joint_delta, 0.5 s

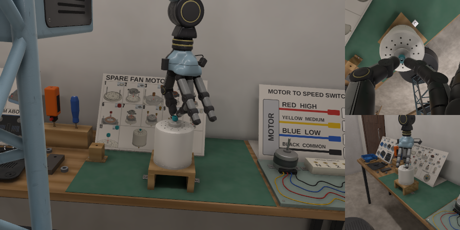R joints 9 51 -20 117 -132 -21 -111, 564 -235 1021, -1 1 -100, -73 -68 0, 7, tips 0 -17 176, 30 118 163, 0 13 177, -30 118 163. Torso joints 798. Base. Camera -286 -278 1285, 95 6 -32, 9 -99 6

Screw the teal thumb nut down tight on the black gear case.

R400538380503667426955501t500500500i500508493m500501500r500506495 T501 B500500500
